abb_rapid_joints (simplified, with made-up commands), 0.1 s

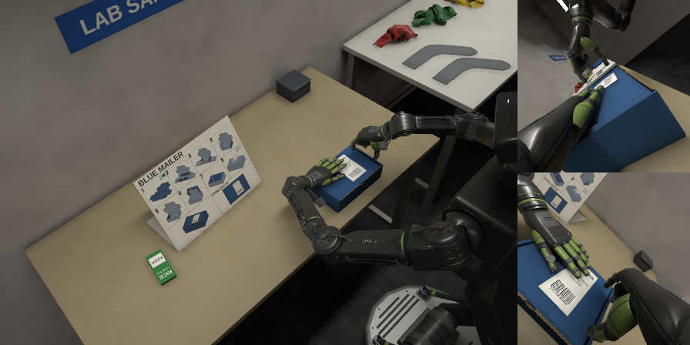R joints 54 31 -58 110 33 -84 50, 515 -87 961, 5 1 -100, 98 20 5, 51, tips 15 2 124, 15 92 126, 7 43 74, -10 40 66, -22 38 59. L joints 59 27 -69 55 127 -60 -87, 551 67 870, 2 -41 -91, -3 91 -41, 30, tips 56 -104 75, 27 -143 97, 5 -154 102, -17 -145 97, -40 -123 85. Torso joints 456. Base. Camera -123 899 2186, 52 -40 -76, -66 -75 -7
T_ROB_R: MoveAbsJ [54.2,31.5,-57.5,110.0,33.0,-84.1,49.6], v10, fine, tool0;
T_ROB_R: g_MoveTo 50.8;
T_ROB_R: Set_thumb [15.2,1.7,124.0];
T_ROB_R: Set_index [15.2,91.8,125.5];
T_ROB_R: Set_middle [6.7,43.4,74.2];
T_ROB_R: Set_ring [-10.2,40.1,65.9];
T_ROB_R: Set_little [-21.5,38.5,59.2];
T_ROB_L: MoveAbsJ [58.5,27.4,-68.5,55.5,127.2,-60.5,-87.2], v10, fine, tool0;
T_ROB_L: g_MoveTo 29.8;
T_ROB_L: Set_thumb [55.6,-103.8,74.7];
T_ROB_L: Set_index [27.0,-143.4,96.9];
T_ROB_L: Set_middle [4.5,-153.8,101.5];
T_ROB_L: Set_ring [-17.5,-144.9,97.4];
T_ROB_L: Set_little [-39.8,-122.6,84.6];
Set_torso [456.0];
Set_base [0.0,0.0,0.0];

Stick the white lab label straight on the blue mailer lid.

T_ROB_R: MoveAbsJ [54.1,31.1,-57.7,107.8,33.8,-83.4,48.4], v100, fine, tool0;
T_ROB_R: g_MoveTo 50.9;
T_ROB_R: Set_thumb [15.1,1.6,124.0];
T_ROB_R: Set_index [15.4,91.7,125.4];
T_ROB_R: Set_middle [6.6,43.3,74.2];
T_ROB_R: Set_ring [-10.3,40.0,65.9];
T_ROB_R: Set_little [-20.7,38.6,58.7];
T_ROB_L: MoveAbsJ [59.4,26.7,-71.3,54.7,124.2,-59.9,-84.9], v150, fine, tool0;
T_ROB_L: g_MoveTo 14.9;
T_ROB_L: Set_thumb [55.5,-104.1,75.0];
T_ROB_L: Set_index [25.5,-133.1,107.1];
T_ROB_L: Set_middle [3.6,-140.6,114.4];
T_ROB_L: Set_ring [-14.9,-137.7,105.5];
T_ROB_L: Set_little [-39.9,-122.6,84.6];
Set_base [-0.1,0.0,0.0];
